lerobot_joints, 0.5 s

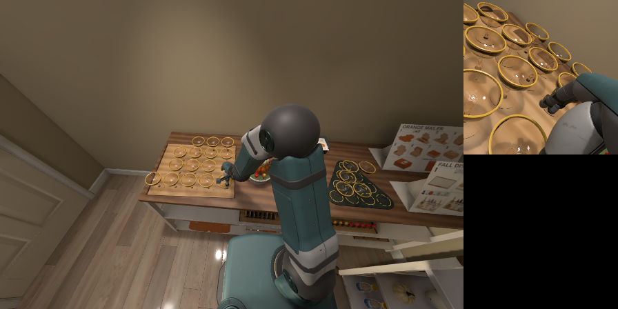R joints -31 29 133 -20 16, 443 260 144, -5 17 -98, 95 31 0, 96, tips 16 -10 123, 21 102 126, 4 104 125. Torso joints 671. Base. Camera 16 181 858, 63 6 -77, 10 -100 0
{"j1.pos": -31.1, "j2.pos": 28.9, "j3.pos": 133.4, "j4.pos": -20.4, "j5.pos": 16.5, "grip.pos": 100, "thumb_x.pos": 15.7, "thumb_y.pos": -10.5, "thumb_z.pos": 123.4, "index_x.pos": 20.7, "index_y.pos": 101.5, "index_z.pos": 125.6, "middle_x.pos": 4.4, "middle_y.pos": 104.0, "middle_z.pos": 125.3, "t1.pos": 670.9, "forward.pos": 0.0, "left.pos": 0.0, "turn_left.pos": 0.0}

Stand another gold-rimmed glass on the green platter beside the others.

{"j1.pos": -31.0, "j2.pos": 32.2, "j3.pos": 132.6, "j4.pos": -22.9, "j5.pos": 16.4, "grip.pos": 100, "thumb_x.pos": 15.5, "thumb_y.pos": -10.4, "thumb_z.pos": 123.9, "index_x.pos": 20.7, "index_y.pos": 102.9, "index_z.pos": 125.5, "middle_x.pos": 4.4, "middle_y.pos": 104.2, "middle_z.pos": 125.3, "t1.pos": 670.9, "forward.pos": 0.0, "left.pos": 0.0, "turn_left.pos": 0.0}
